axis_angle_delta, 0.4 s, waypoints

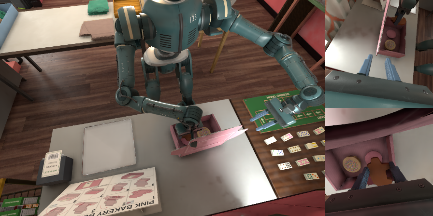R 512 -63 118, 0 0 -100, 3 -100 0, 55. L 577 222 220, 2 -65 -76, -100 -2 -1, 35. Base. Camera 729 -234 831, -48 12 -87, 26 97 -1

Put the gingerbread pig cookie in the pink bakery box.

right position: 0.4 2.2 0.0; rotation: 0.60 -0.49 -0.63 0.5; gripper: 5.3
left position: 0.1 0.0 0.0
base: 0.0 0.0 0.0
